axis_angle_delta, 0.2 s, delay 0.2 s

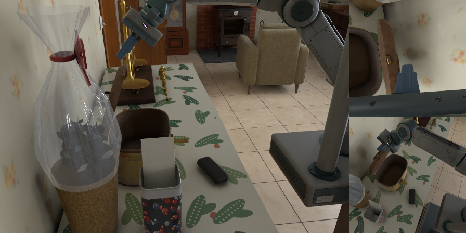R 110 734 1315, -11 67 -73, 3 74 67, 0. Camera -777 665 1561, 88 -8 -46, -10 -99 -2

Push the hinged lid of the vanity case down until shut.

position: 1.0 5.6 -3.4; rotation: 1.00 -0.05 -0.06 6.6; gripper: 0.0
